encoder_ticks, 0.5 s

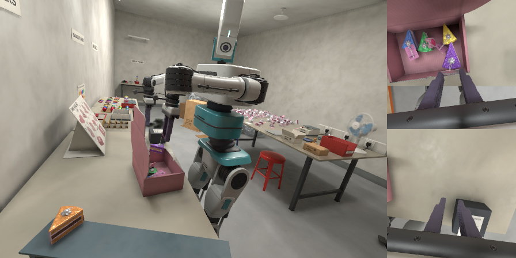R joints 86 78 -96 125 84 -82 50, 349 -332 901, 0 0 -100, -4 -100 0, 29. L joints 91 4 -99 114 83 -84 114, 302 -39 910, 8 1 -100, 8 -100 0, 37. Torso joints 385. Base. Camera 547 786 1236, -41 -86 -29, -91 39 13
3028,2931,954,3471,2999,1111,2617,29,3084,2097,925,3341,2995,1094,3349,37,385,0,0,2048

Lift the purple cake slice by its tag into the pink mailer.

3026,2930,952,3470,2997,1114,2617,29,2996,2083,828,3294,2879,1161,3349,36,386,0,0,2048
